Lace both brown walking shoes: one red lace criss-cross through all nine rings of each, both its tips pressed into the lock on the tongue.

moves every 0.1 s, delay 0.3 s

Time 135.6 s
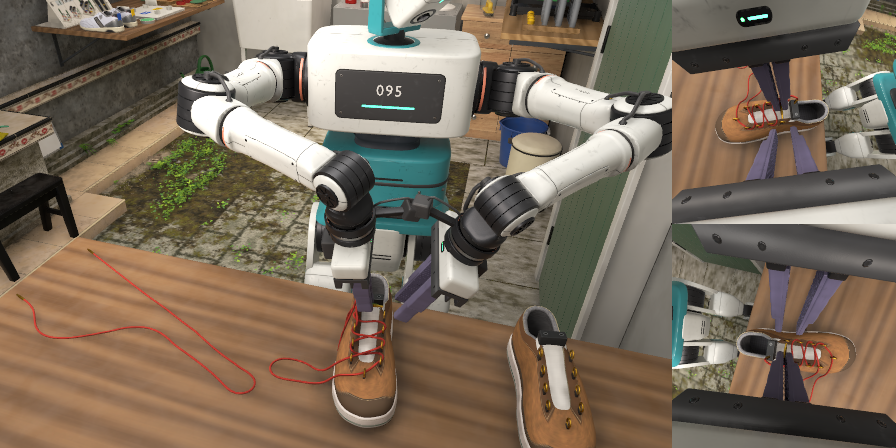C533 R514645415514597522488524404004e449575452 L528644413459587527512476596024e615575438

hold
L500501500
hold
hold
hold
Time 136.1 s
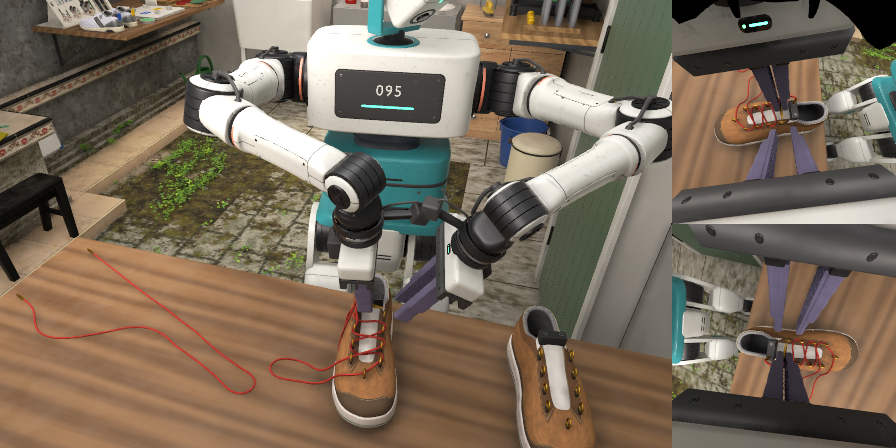C533 R514645415510597523487524404004e453574452 L528645413456586527513476596024e618577439

R500501500501498504500 L498501501501499504486
R499502499501497509500 L497503501501497509500
R500502499501497513500 L497504501502496513500
R500502499502497514500 L496504502502497514500
R500501499501497511500 L496503502501498511500
R500501499500498507500 L497503501501498507500
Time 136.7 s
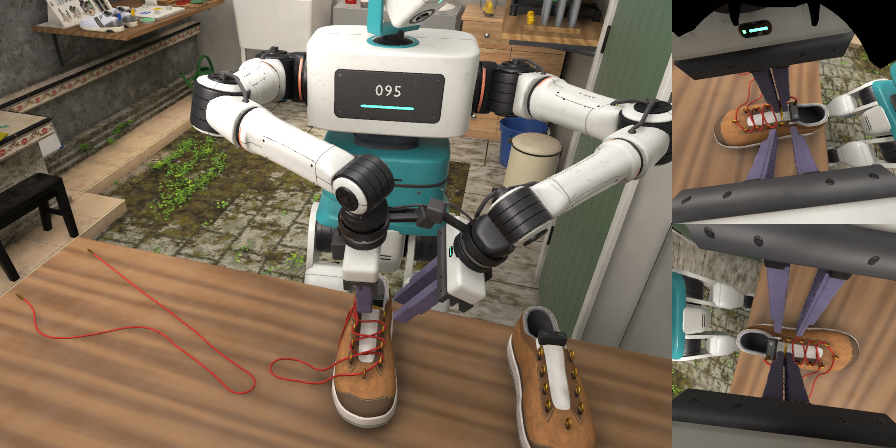C533 R513646415504597524488524404004e457574451 L527645414451583527512476596024e620580440

R502502500500500501500 L497503500500499501500
R505503500500501496500 L499505500500501496500
R505504500499502492500 L499506501499502492500
R506505500498502489500 L499506501499503490500
R507504500498503489500 L499505500499503489500
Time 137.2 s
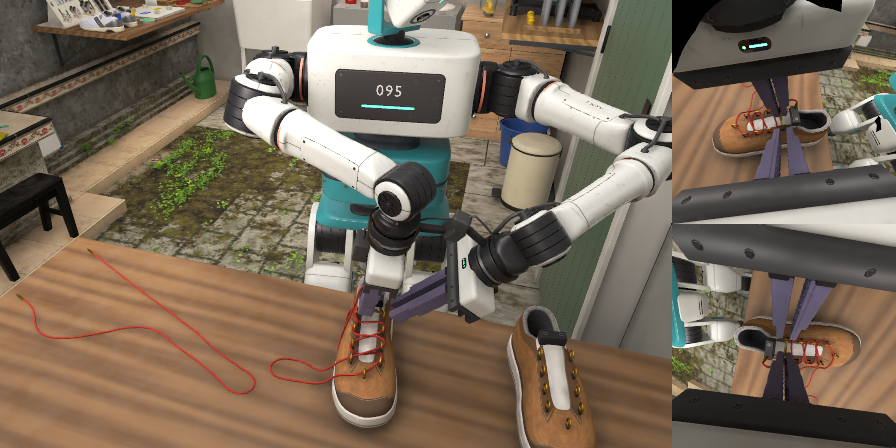C533 R514646415487596526488524404004e469574450 L525647414437573526512476596010e626586442

R506503500499503490500 L499505500498502490500
R505503500500502492500 L500504500498502492500
R503502500500501494500 L500503500499501495500
hold
L500500501500500499500
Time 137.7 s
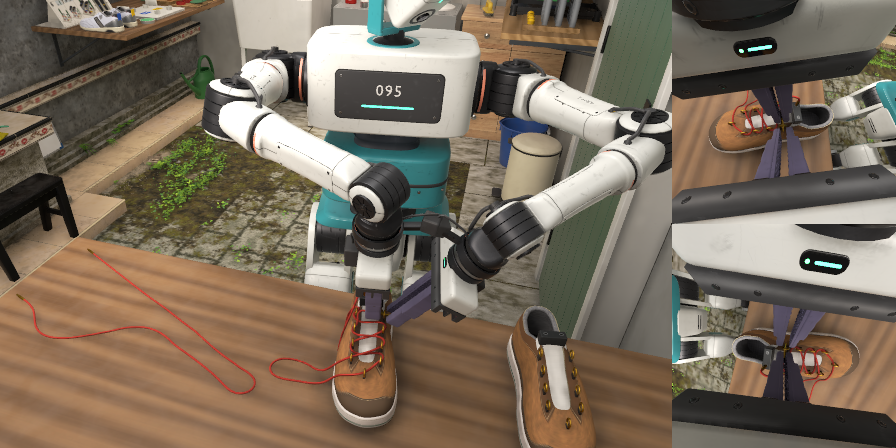C533 R517649415505597523488524404004e459576450 L525650414452583527512476596010e618581439

hold
L500500500500501500490
hold
hold
hold
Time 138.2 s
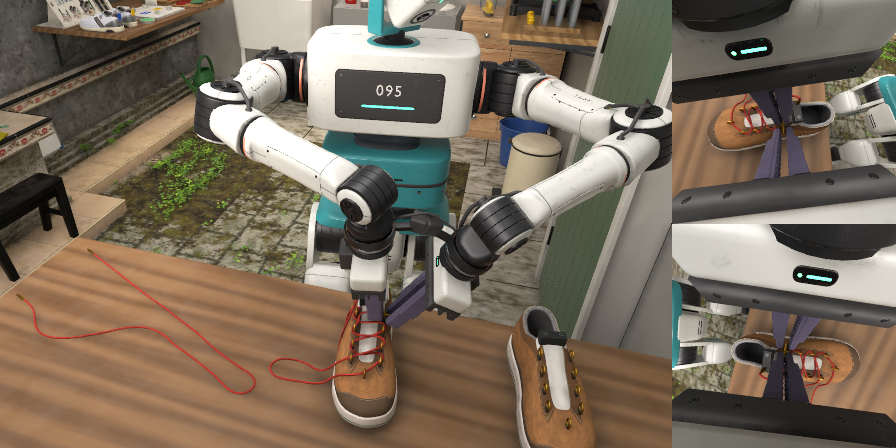C533 R518649415510597523488525404004e456577451 L525651415456586527512476596010e616580438

hold
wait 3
R501500500500500500510
R501500500500500500506
hold
hold
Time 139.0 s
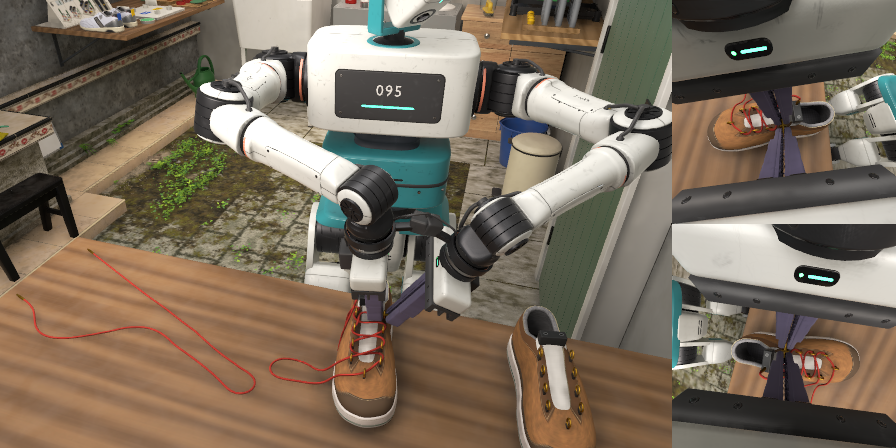C533 R518649415510597523488525404004e456577451 L525651415456586527513476596004e615580438

hold
hold
R499498500 L501500500
R498496499 L503501500
R499493498 L505501500
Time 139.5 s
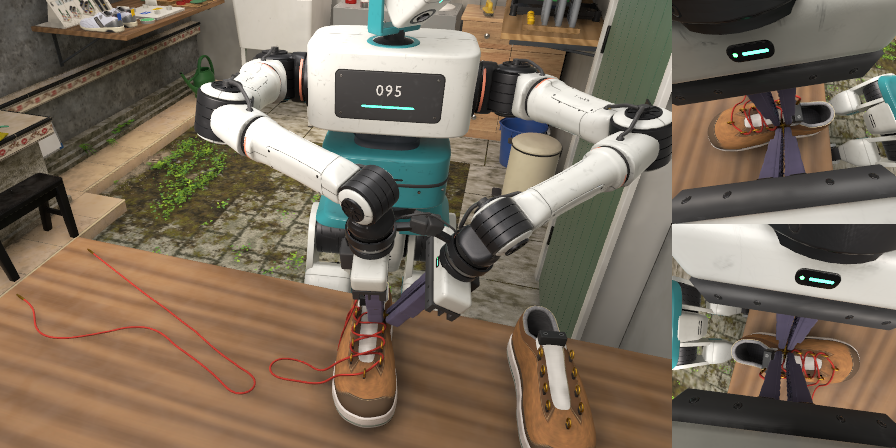C533 R518649415510597523488525404010e457577450 L525651414456586527513476596004e615580438

R500490498 L507502500
R502490497499501496500 L508502500
R504492497498503489500 L508501500
R504494497498504483500 L507501499
R504495498498505482500 L506501499
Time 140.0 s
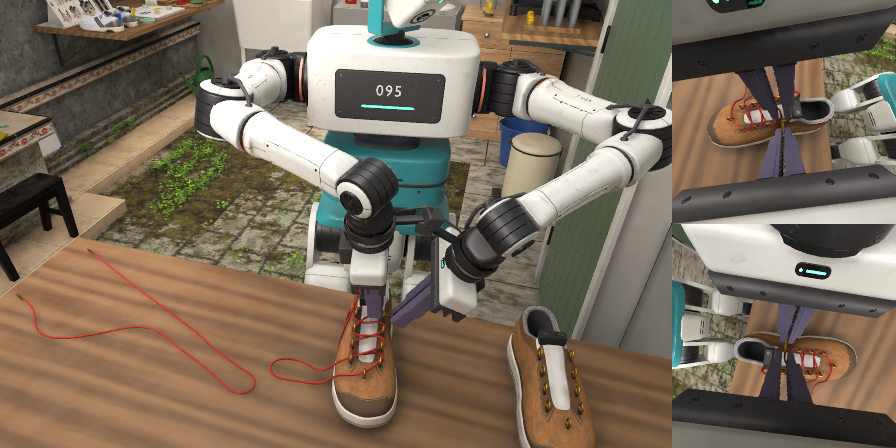C533 R518646414511597523488524404010e457576451 L527651414456586527513476596004e617580438

R505497498498505482500 L505501499
R505497499497504481500 L505500499
R504498499497504481500 L505499499500500499500
R504499499498505482500 L505498499
R505501499498505482500 L505498498
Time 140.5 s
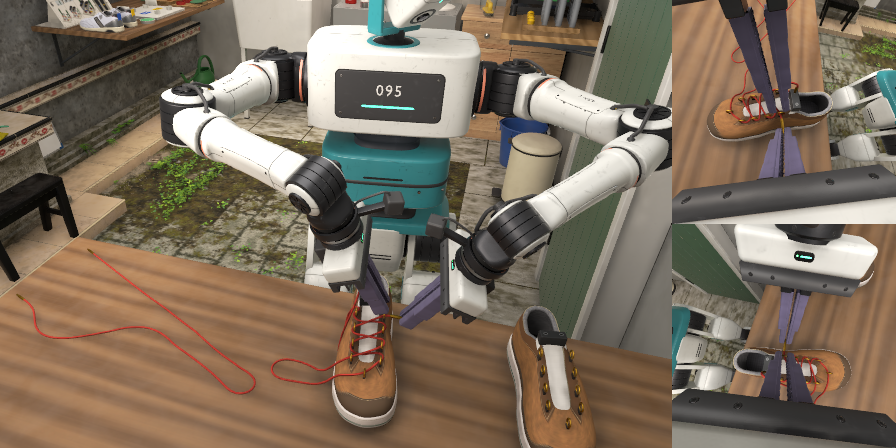C533 R520643413541589517488524404010e441580454 L531652414456586527513476596004e619581439

R505502499498504482500 L505498498
R509504500498503485500 L505497498
R517509500 L504496498500500499500
R519512501 L503497498
R513513501 L502499499
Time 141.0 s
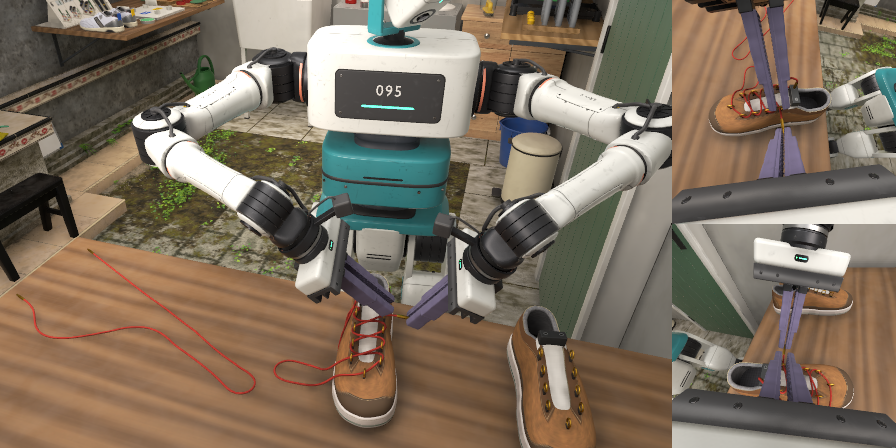C533 R523643412570571509488524404010e427592462 L533651413457586527512476596004e621580440

R505511502
R501506501
R500502501
hold
hold
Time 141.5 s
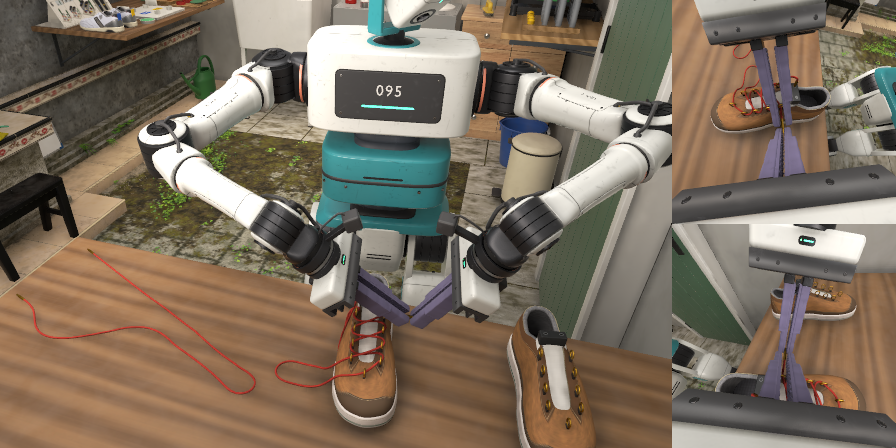C533 R529649413572569508488524404010e428598462 L534650413458586527512476596004e621579440

R500500500500500500491
hold
hold
hold
hold
hold
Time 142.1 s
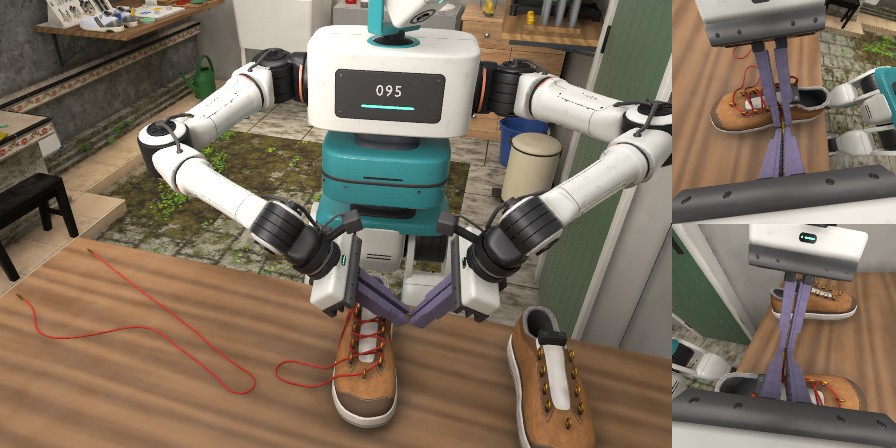C533 R529649413572569508488524404004e428598462 L534650413458586527512476596004e621579440

L500500499499500500510
L500500499499500500506
hold
L500500499500500500500
L500500500
hold
R500498500 L503496500
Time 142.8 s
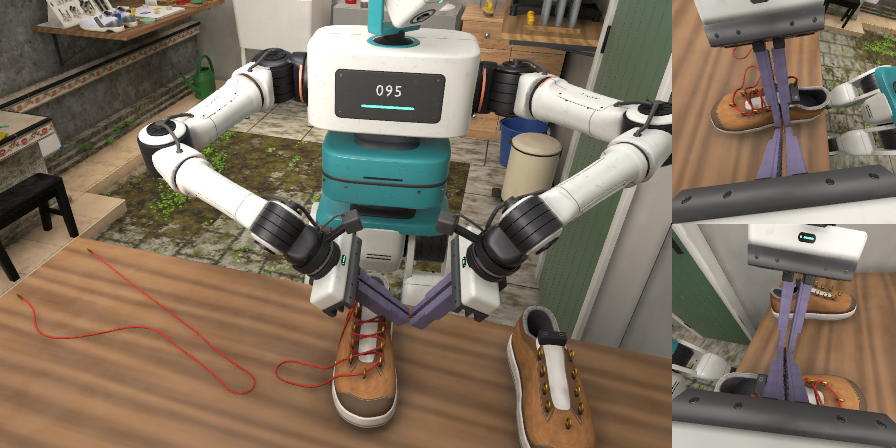C533 R529649413572569508488524404004e428598462 L534650413458587527513476596014e621579440

R500495500 L508489499
R499488501 L517485496498500498500
R498478503 L527484492496501496500
R497470503 L534485488494501494500
R496466504 L538488486493501492500
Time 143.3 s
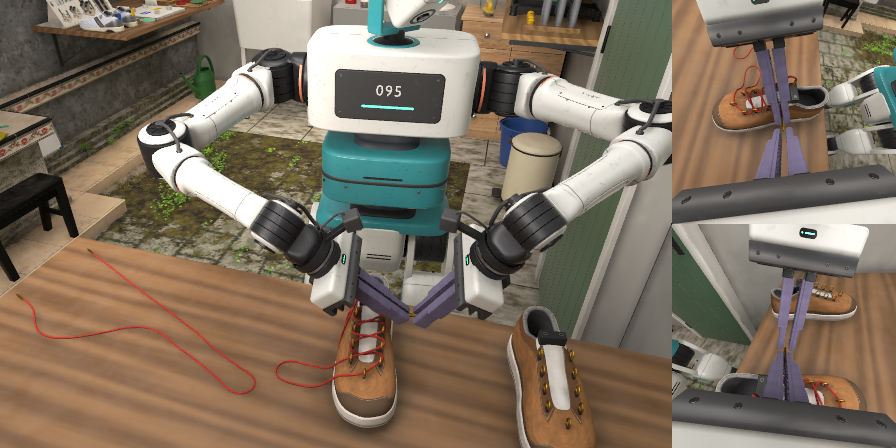C533 R529648413572569508488524404004e428598462 L536648412458587527513476596009e622578441

R495462504 L539490485493501492515
R494459504e494477502 L539490485493501492500
R493457505 L539491485493501491500e511487511
R493457505 L539491485492501491500
R493457505 L536491486492501492500
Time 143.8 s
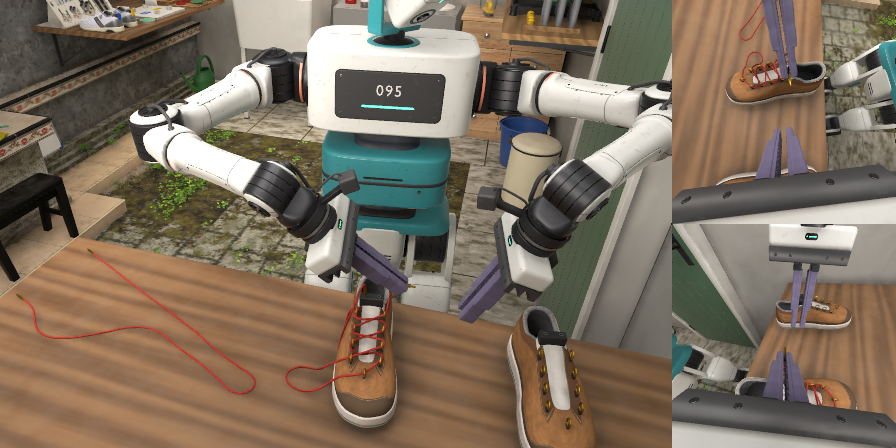C533 R527632415572569508488523404004e425590463 L554640406468593518512486598009e630572446

R494458503 L533492488494501493500
R495458502 L526494490495501494500
R496458501 L517496493497500496500
R497458500 L509498497498500498500
R497457498
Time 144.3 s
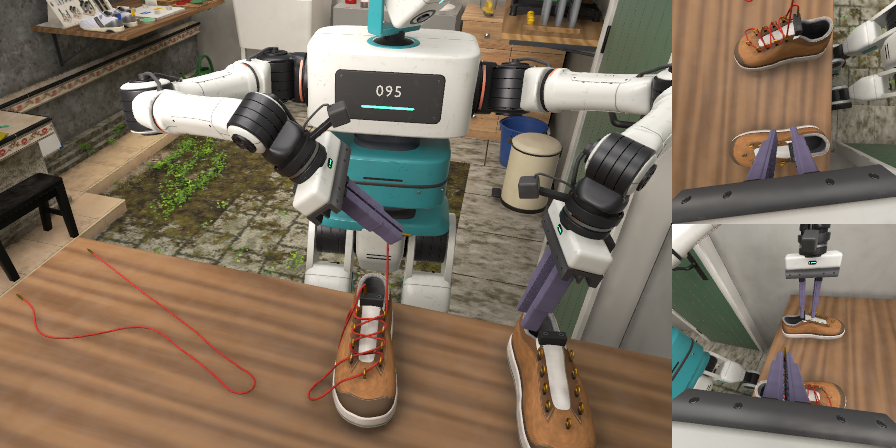C533 R524609417572569508488523404004e423579464 L574636398482598505513497599024e636568451

R498457498
R497458498
R498459498
R498464498
R499472499
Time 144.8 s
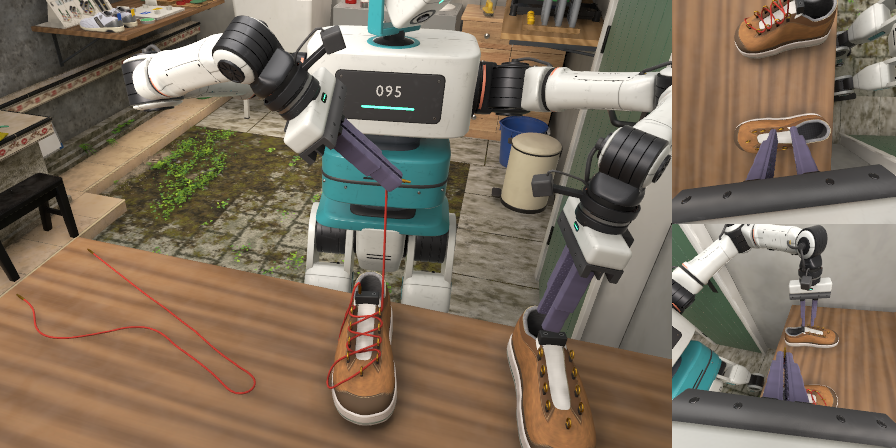C533 R522587417572569508488524404004e427568464 L579634397486599502513500599024e637567453

R499481499
R503495497
R510510493e507499496
R520528488499498503500 L500500499
R529546483496495507500
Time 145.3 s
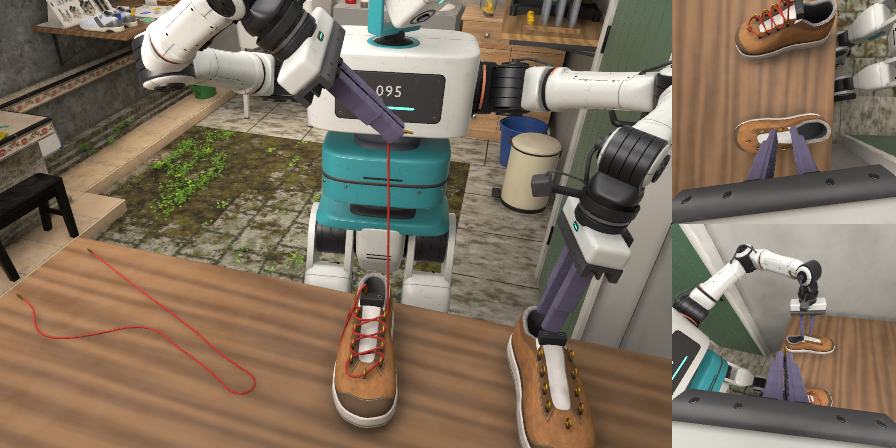C533 R521569416572569508488524404004e433560463 L579634397486599502513500599024e637567453

R533559480494493510500
R532564480493492512500
R526565484491490514500
R520565489490488517500
R513561495488485520500
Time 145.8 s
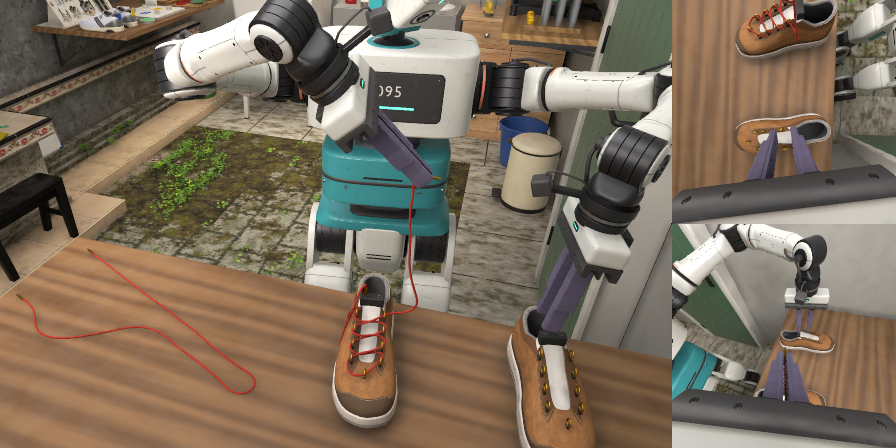C533 R533587409565575510493519402004e444563457 L579634396486599502513500599024e637567453

R506554500487483523500
R499545504486483525500
R492535508486483525500
R485524510486482525500e518484504
R479515512486481525500
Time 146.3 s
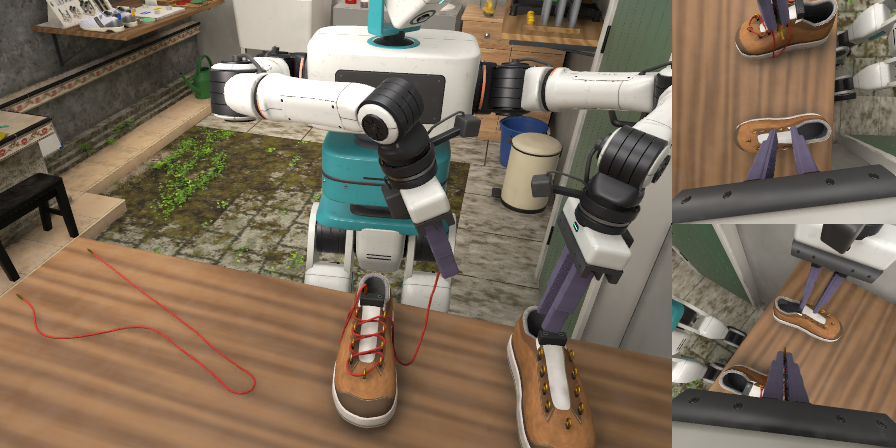C533 R542621405534594506516501401004e465568451 L579634396486599502513500599024e637567453

R476508514487482525500
R474506516487482524500
R474505516488483523500
R474506517489485522500
R476507517491488518500
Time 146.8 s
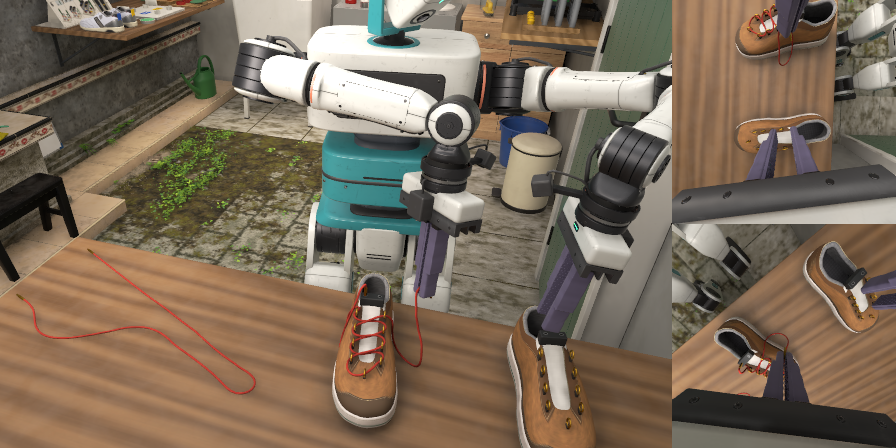C533 R534633410489598483551491414004e474560454 L579634396486599502513500599024e637567453

R480508516494491513500
R485507512497495508500
R493506507499498503500
R498504502
hold
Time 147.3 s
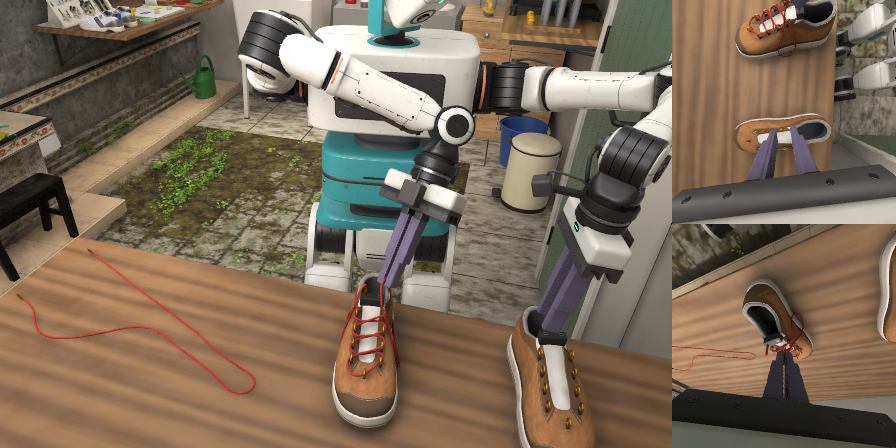C533 R521637419464584458573498432004e476552457 L579634396486599502513500599024e637567453

hold
hold
hold
hold
hold
hold
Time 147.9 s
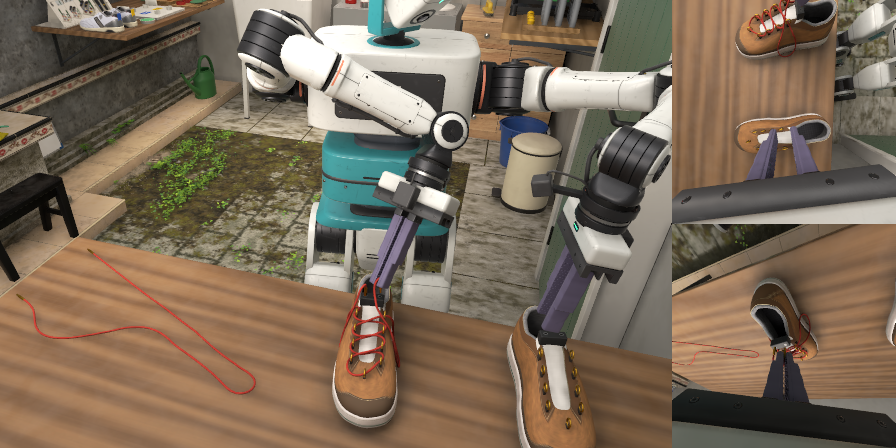C533 R519639421463582457575499433004e476552457 L579634396486599502513500599024e637567453

R499503500500501499500
R499505499501501498500
R499506499
R500506500
R500506501
R500506500
R500507500
R500509500
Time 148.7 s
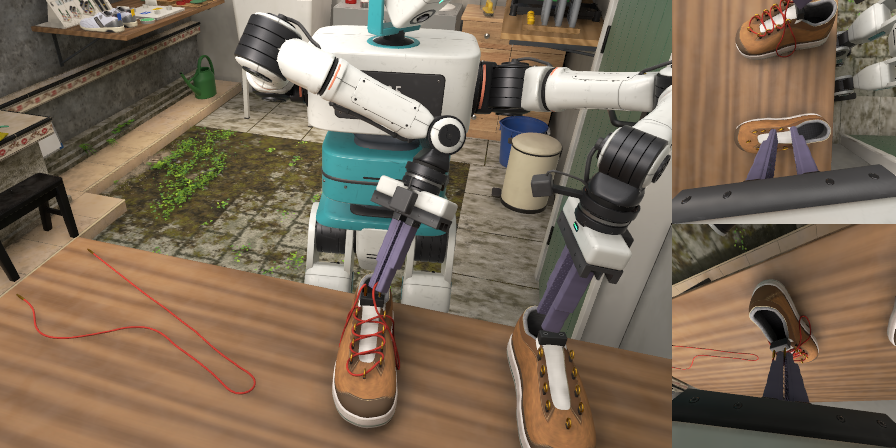C533 R519641420464583458574498433004e475553456 L579634396486599502513500599024e637567453

R500510500
R500509500501500499500
R500506500
hold
hold
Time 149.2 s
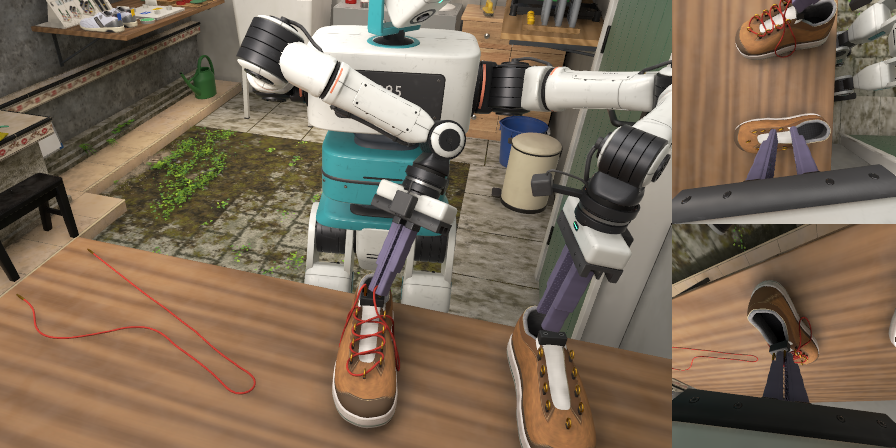C533 R519643420463583458574498433004e476554456 L579634396486599502513500599024e637567453

R500504500
R500502500
R500500500
R500498500
hold
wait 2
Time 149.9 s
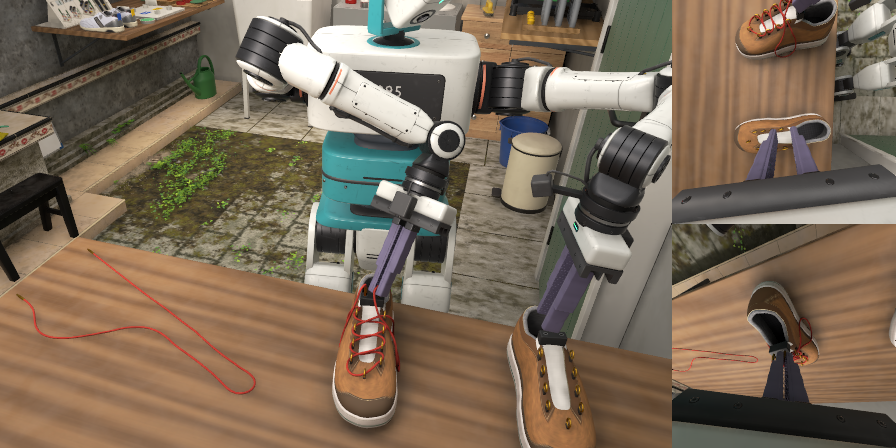C533 R519643420464583458574498433004e475554456 L579634396486599502513500599024e637567453

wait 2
R500500501 L503501503500500500504
R500501501500500500510 L507503506500499501500
R500501500500500500506 L512505509500498502500
L514506510501498502500
L511505509501498501500
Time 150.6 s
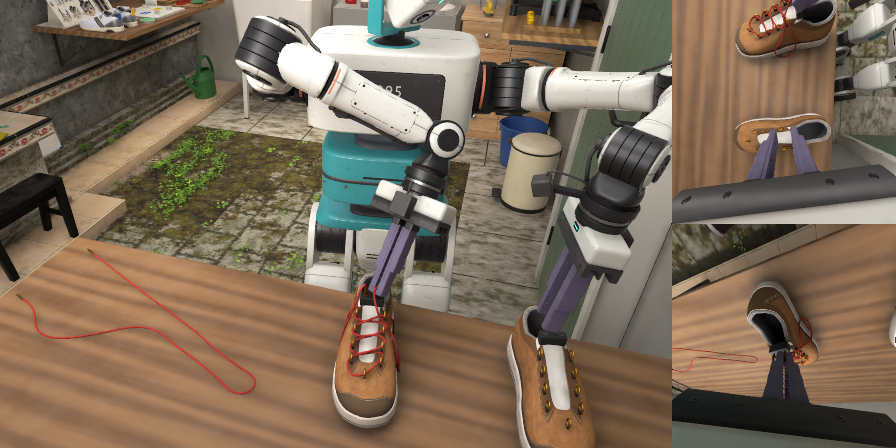C533 R519643420464584458574498433004e475554456 L579635397486599502513500599024e637567453

L507503506
L503501503500499501500
R500499501
R502494503
R505488505
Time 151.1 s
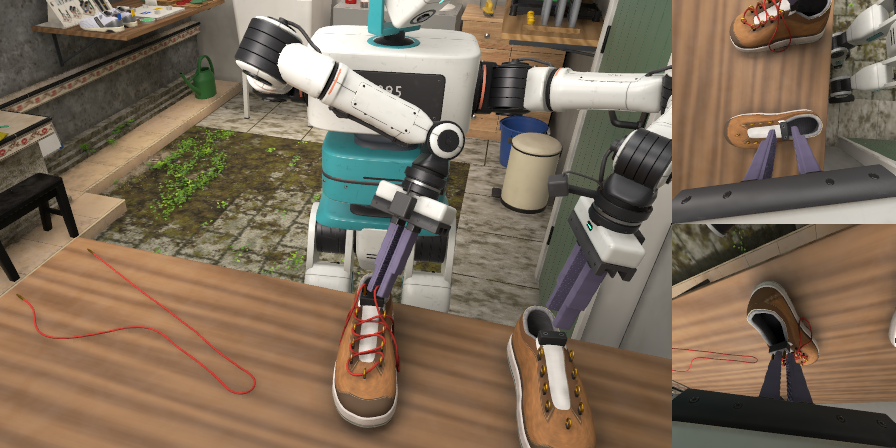C533 R519643420464584458574498433010e475554456 L585637401483599502509500600028e644570458

R506481507 L500500500
R506476507
R504475504
R502478502500501500500
R500487500502504498500
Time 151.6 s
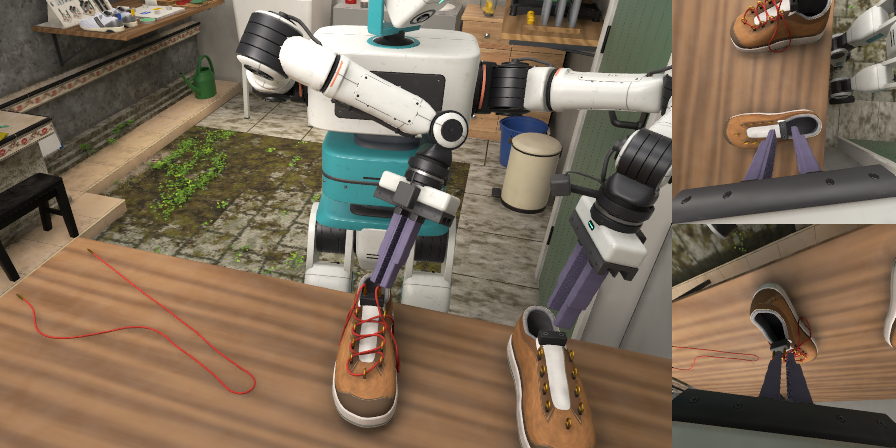C533 R520638422464584458574498433010e475552457 L585637401483598501509500600028e644570459

R499496500506507494519
R497500500511513488500
R496500499515519482500
R496501499516523477500
R496502499515525474500
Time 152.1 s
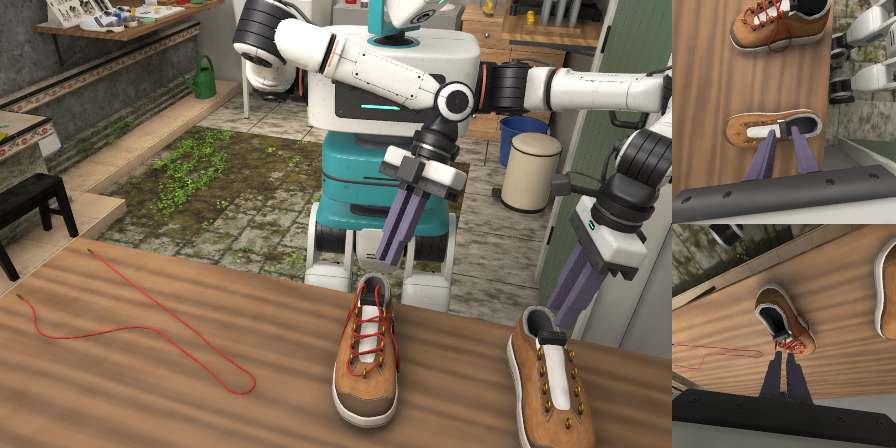C533 R521629424466587464570498429010e473549459 L585637401483598501509500600028e644570459

R496503500513525472500e447520502
R496504500510525470500e442521508 L500500500
R496505500507525470500
R496506500505524471500
R496508500502521475500
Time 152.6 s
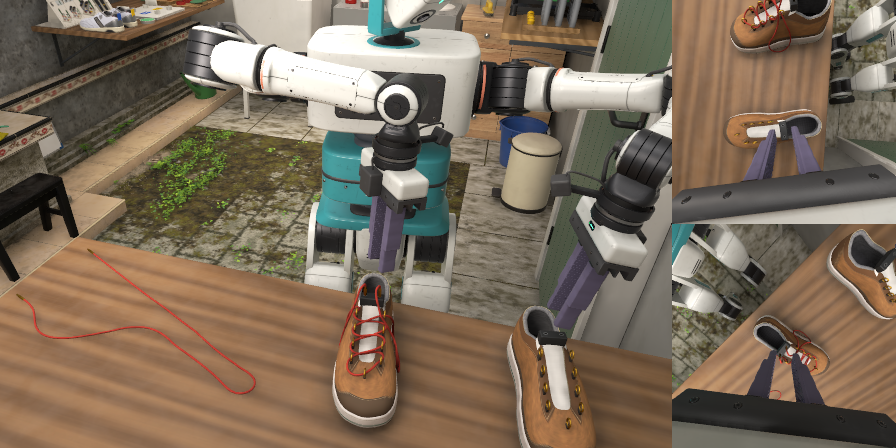C533 R519630423500600498533498406029e451558456 L585637401483598501509500600028e644570459

R497510500500516480500
R499510500500510487500
R499509500500506493500
R500505500500503497500
hold
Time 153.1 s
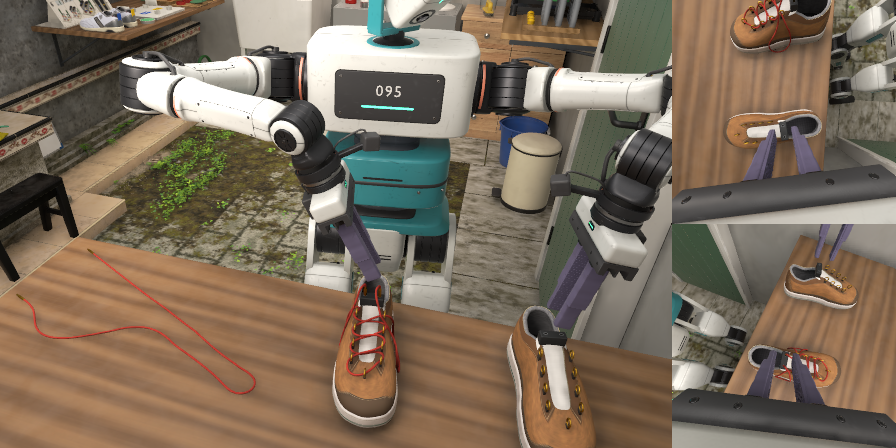C533 R517633423547588496492499400029e422572466 L585637401482598501509500600028e644570459

hold
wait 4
R500506499 L500505499
R500511498500499500500 L500511499
R500516498 L501516499
R500519498 L501518499
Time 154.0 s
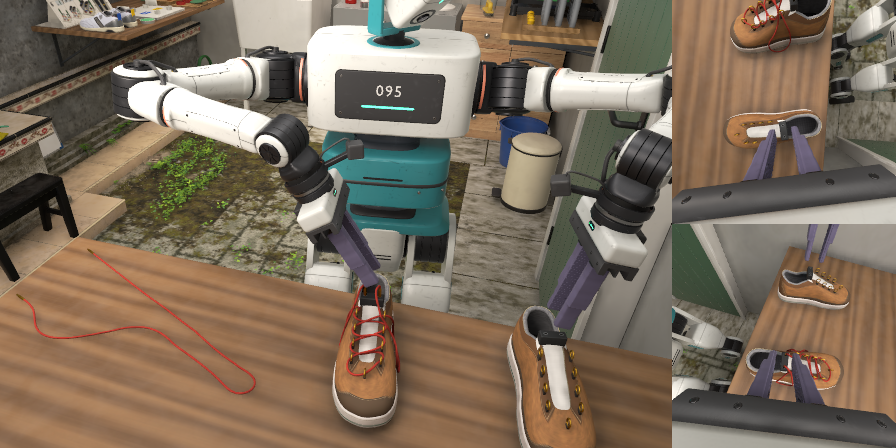C533 R517636423552585493486500401029e418575469 L585637401483598502509500600028e644570459

R500518499 L500517499
R500515500 L500514500
R500509500 L500509500
R500506500 L500506500
hold
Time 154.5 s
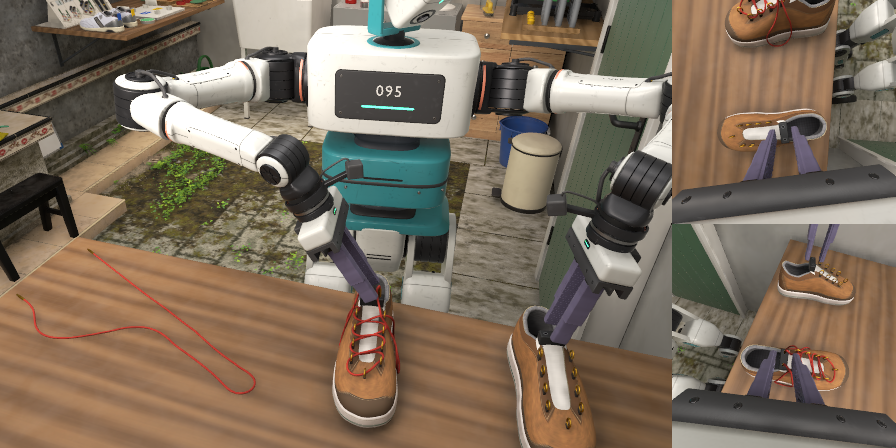C533 R517644422552585493487500401029e419579468 L586645401483598502509500600028e644573458

hold
R500500500500500500472 L500500500500500500472
hold
hold
hold
hold
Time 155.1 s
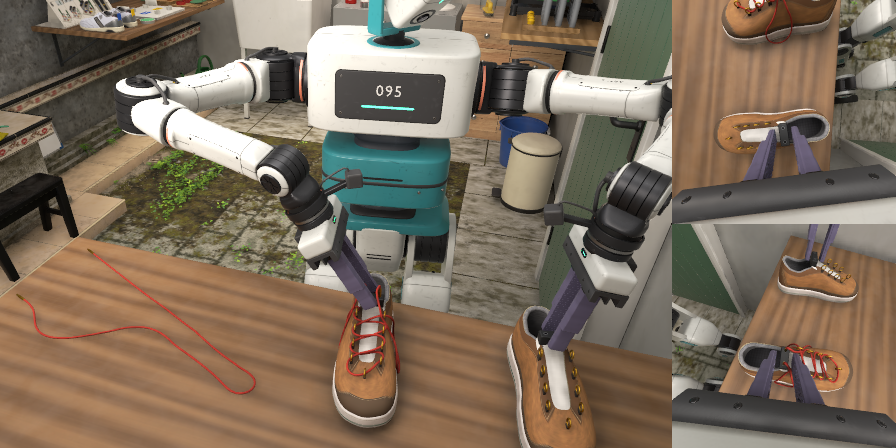C533 R517647422552585493487500401029e419581468 L585648401483598502509500600028e644574458

hold
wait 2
R498497497
R495495493500502500500 L499499500
R489492485499505500500 L496497501
R484490477499507500500 L491494503
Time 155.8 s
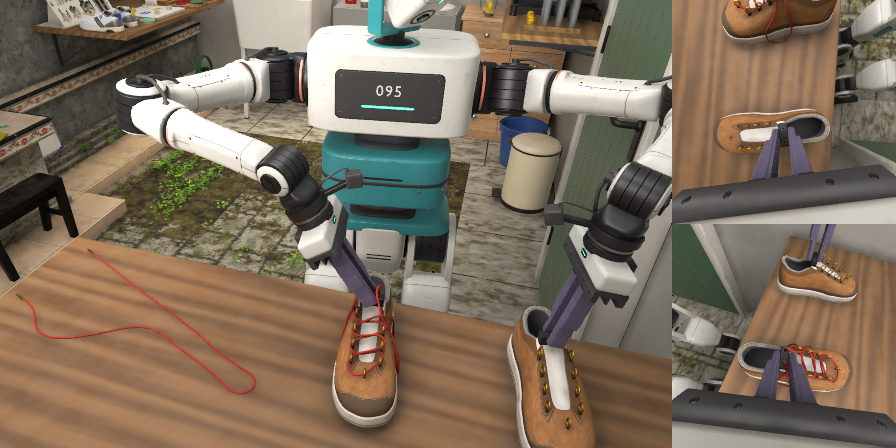C533 R517647422552585493487500401016e419581468 L585648401483598502509500600016e644574458

R479490471499509499500e496494504 L481491506e493491495
R476492468498511499500 L472490508
R474494466498512500500 L464490511499501500500
R474496466499511500500 L459492513
R474497466499511500500 L457495513499501501500
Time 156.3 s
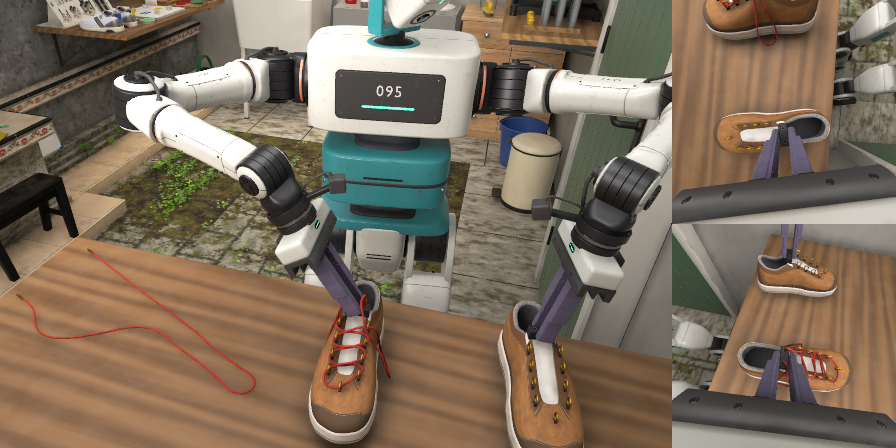C533 R509644411552585488475501403016e418580468 L580646402483598502509499600016e643572457

R475497467498511500500 L457497513
R475497467498511500500 L458497514500501500500
R475498466499511500500 L457498514
R474500466499511500500 L457499514499501501500e471492486
R475500467499511500500 L457499514
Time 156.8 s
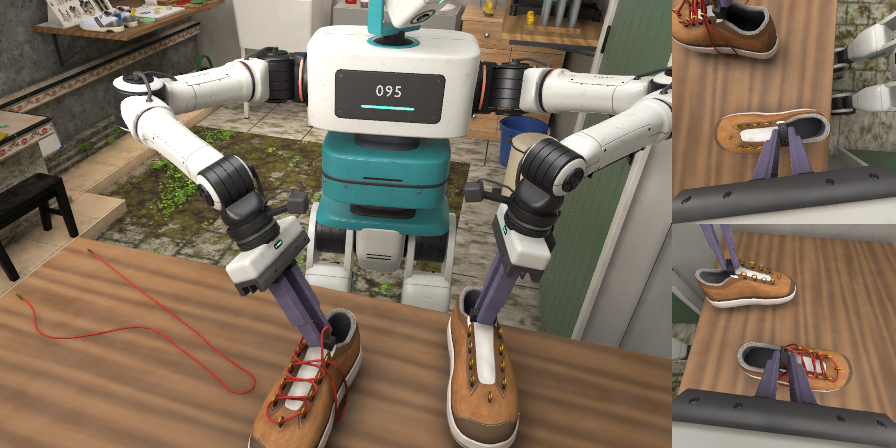C533 R495643393548585477456500410016e418580469 L557644409483599502510500600016e633568449

R475500467499511500500 L458499513499501501500
R475500467499511500500 L458501513
R476503469499511501500 L460503512500501501500
R478503472498510501500 L464503511
R483504478498508501500 L472504509499501500500
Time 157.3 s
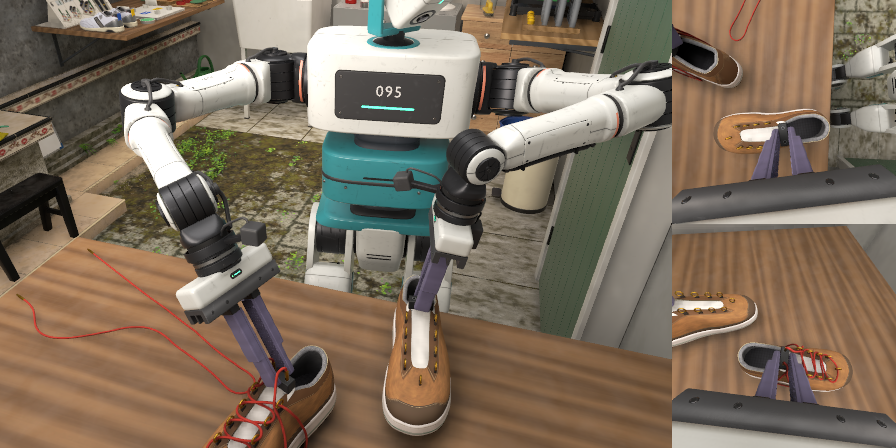C533 R481643374542585468438501421016e422582465 L534644417483599502511500599016e617565441

R487504483499506500500 L479504507
R492503489 L486504505
R495502494499502500500 L492503503
hold
R499501499500500501512 L499501501500501501512
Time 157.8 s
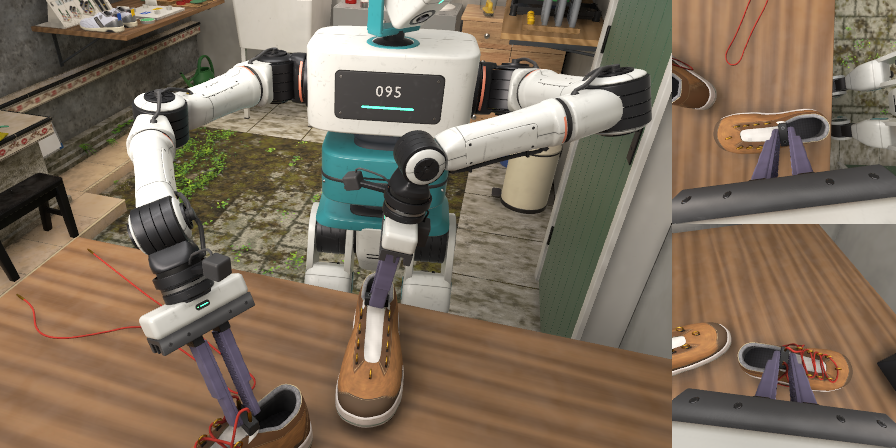C533 R472647361537585462427501431016e428584461 L518647421484599502513500599016e601565437

L500501500
L500501500500500500500
hold
hold
hold
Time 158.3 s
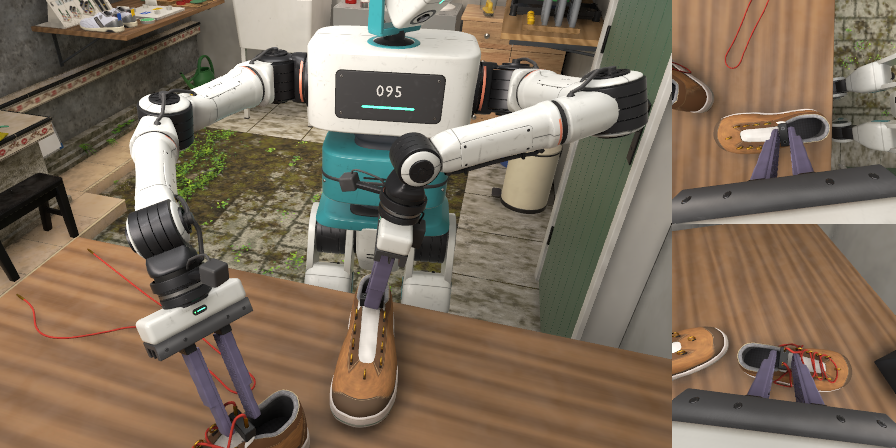C533 R471647360536585461427500432028e430585459 L517648422483598502513500599027e600566436

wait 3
R500496500
R500490500
R500481500e500486501
R500475500e500485502
R500472500e501487501
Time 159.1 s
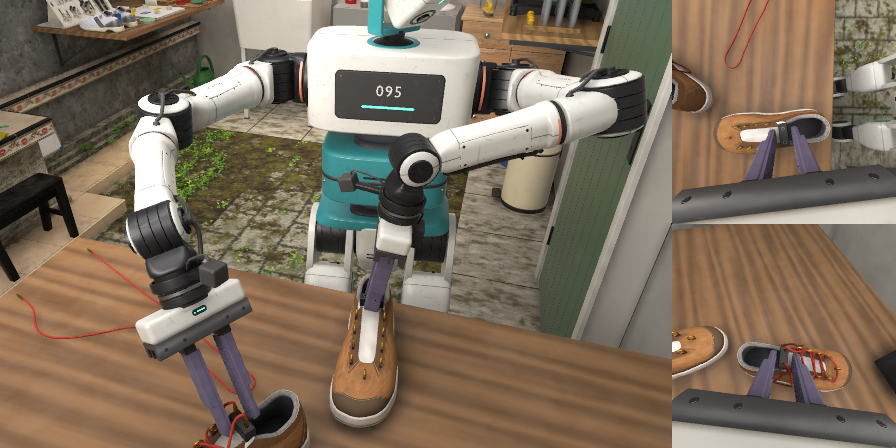C533 R471647360536585461427500432028e430585460 L517648422483599502513500599028e600566436

R500475500500500500500e501489501
R500481500e501491501
R500488500
R500495500
hold
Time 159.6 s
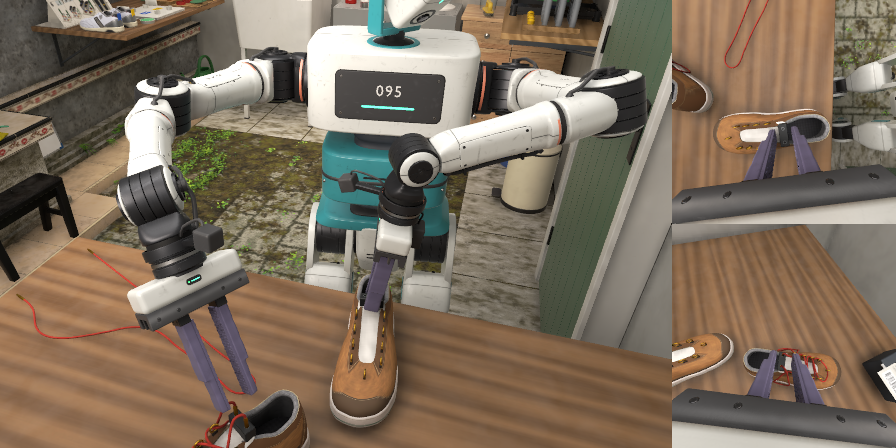C533 R471634360536585461427500432028e430578460 L517648422483599502513500599028e600566436

hold
hold
R495496504500504500500 L500497500
R489491509501509501500 L500494500
R476487518503517502500 L500489500
R465487527505525502500 L500485499
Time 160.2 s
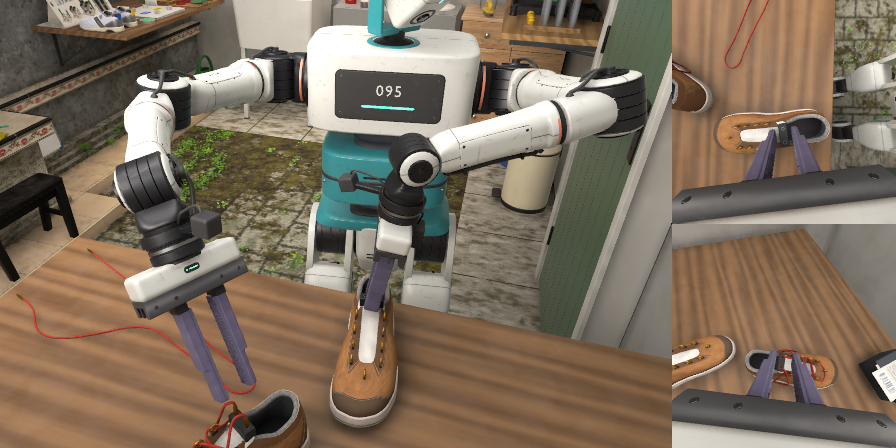C533 R471631360536585461427500432028e430577460 L517648422483599502513500599028e600566436

R455490534506531502500 L500486495501500500500
R451494537507535502492 L501490487503500501496
R449497538507537501500 L502493472505500502500
R450499538508537500500e485485524 L503495458507500503500
R452501536508535500500e489488520 L503502452508500504500
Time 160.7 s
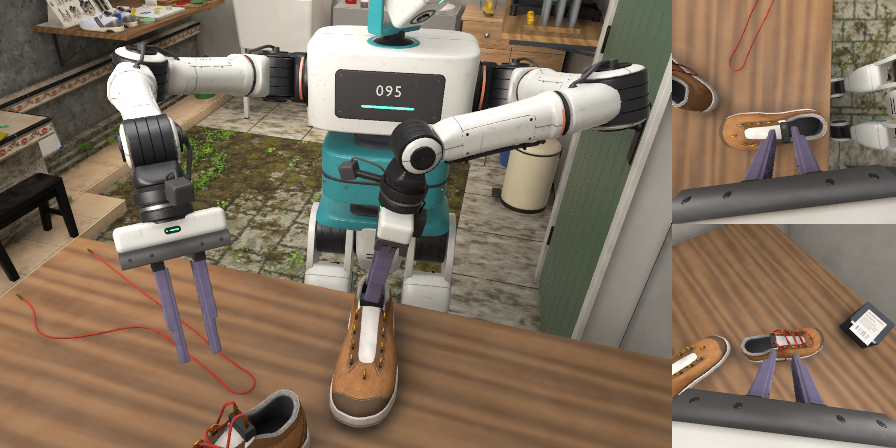C533 R456625372517588456407500463028e418568471 L517642421483598502513500599028e600564437

R454502534507533499500e490493517 L504509452508499504500
R453503535507534498500 L504516459506499503500
R450504537507536497500 L502521468504499502500
R449506538507537497500 L501520480502500501500
R449507539507537496500 L501516490
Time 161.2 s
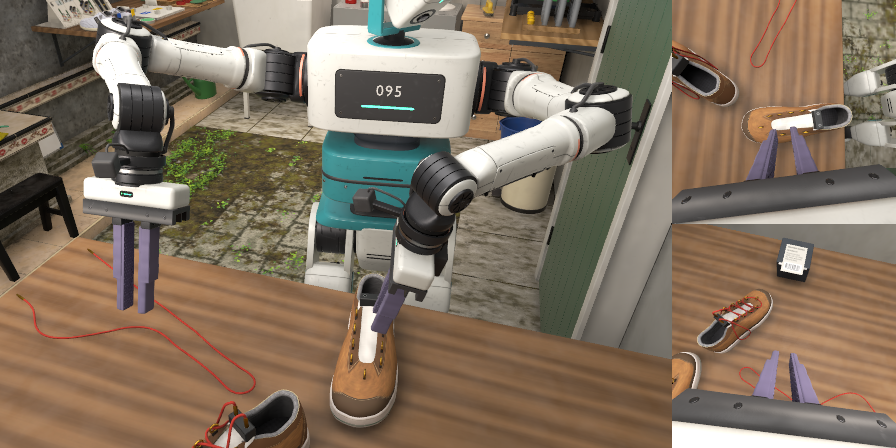C533 R430625391491593465404501528020e408561485 L519642400477596516513487598024e594573434

R450508538505536495500 L500509496
R450510538504536494500e489506519
R450513538504536494500 L499501499
R451514537503535494500
R452517537502535494500
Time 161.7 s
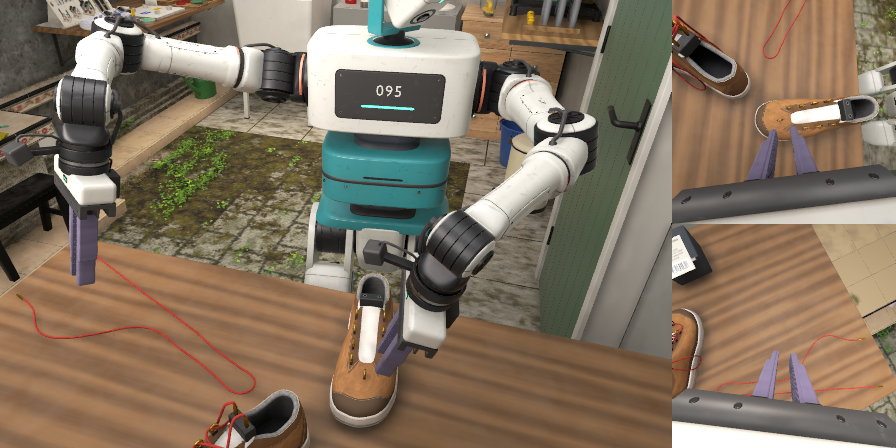C533 R403628411481597486444501583020e402564495 L519650390475595521513482598024e585581433

R452520536501534494500
R454524535500533494500
R456527533499532495500
R460533530499529496500
R465539527498525496500
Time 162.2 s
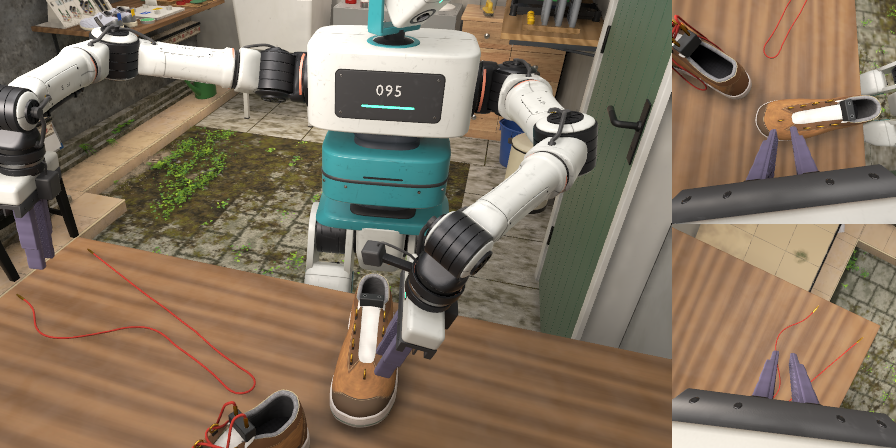C533 R376636432490599500507500600020e396570505 L519651390475595520513483598024e585581433

R474540520498519497500
R483536512499512499500
R491527506499506500500
R495518503
R497509502500501500500
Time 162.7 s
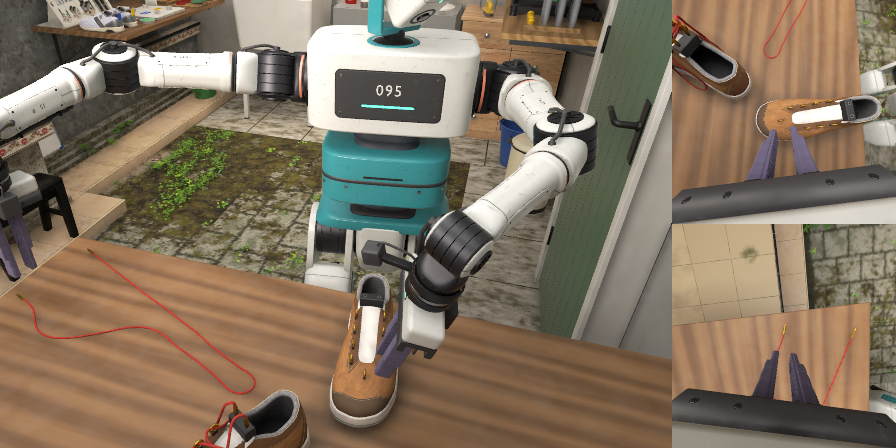C533 R356655447500600501555500584020e393579511 L519651390475595520513483598024e585581433

R499503500
hold
hold
hold
hold
